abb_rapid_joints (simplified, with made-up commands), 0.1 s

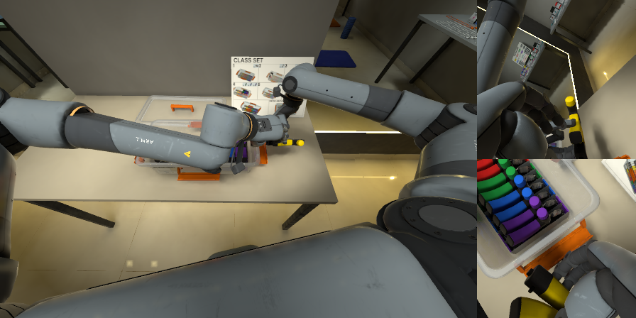R joints 51 72 -55 104 95 -84 36, 490 -252 181, -70 8 -71, 71 19 -68, 51, tips 18 11 124, 27 80 125, 6 78 124, -14 43 56. L joints 88 43 -92 128 30 -38 41, 420 -167 275, 41 -17 -90, -2 98 -19, 44, tips 17 -17 123, 26 -77 125, 6 -77 125, -13 -40 67. Torso joints 676. Base. Camera 119 -15 659, 55 -11 -83, -20 -98 0
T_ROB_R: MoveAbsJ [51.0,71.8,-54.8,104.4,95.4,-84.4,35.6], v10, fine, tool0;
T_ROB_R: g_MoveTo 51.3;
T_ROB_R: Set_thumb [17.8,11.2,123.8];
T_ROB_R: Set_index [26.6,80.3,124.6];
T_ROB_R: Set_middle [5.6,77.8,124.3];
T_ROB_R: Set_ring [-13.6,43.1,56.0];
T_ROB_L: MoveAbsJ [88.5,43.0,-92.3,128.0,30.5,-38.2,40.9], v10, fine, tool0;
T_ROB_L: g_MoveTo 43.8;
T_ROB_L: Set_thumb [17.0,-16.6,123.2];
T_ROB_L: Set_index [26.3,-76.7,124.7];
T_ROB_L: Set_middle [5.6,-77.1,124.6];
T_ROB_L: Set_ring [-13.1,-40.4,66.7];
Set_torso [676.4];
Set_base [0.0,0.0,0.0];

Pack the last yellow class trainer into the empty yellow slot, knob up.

T_ROB_R: MoveAbsJ [52.3,69.2,-55.4,104.9,97.7,-89.5,47.9], v200, fine, tool0;
T_ROB_R: g_MoveTo 36.8;
T_ROB_R: Set_thumb [21.3,44.2,116.7];
T_ROB_R: Set_index [24.7,62.7,121.7];
T_ROB_R: Set_middle [5.6,61.1,119.4];
T_ROB_R: Set_ring [-13.4,42.6,56.3];
T_ROB_L: MoveAbsJ [97.4,41.0,-94.6,128.1,38.8,-30.0,30.9], v400, fine, tool0;
T_ROB_L: Set_thumb [16.9,-16.7,123.2];
T_ROB_L: Set_index [26.3,-77.0,124.7];
T_ROB_L: Set_middle [5.6,-77.6,124.2];
T_ROB_L: Set_ring [-13.2,-40.4,66.8];
Set_torso [677.9];
